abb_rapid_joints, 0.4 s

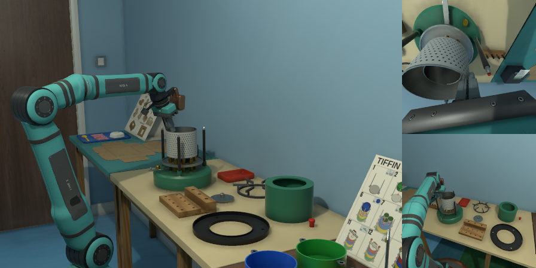R joints -6 -22 114 -3 65 7, 515 41 228, 39 0 -92, 0 100 -1, 2. Camera -799 -1504 614, 68 71 -20, 72 -70 -2
MoveAbsJ [-6.5,-22.0,113.9,-3.1,65.2,7.0], vmax, fine, tool0;
g_MoveTo 2.3;

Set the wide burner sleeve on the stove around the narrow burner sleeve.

MoveAbsJ [-6.6,-22.0,114.9,-3.3,64.3,7.2], vmax, fine, tool0;
g_MoveTo 0.0;
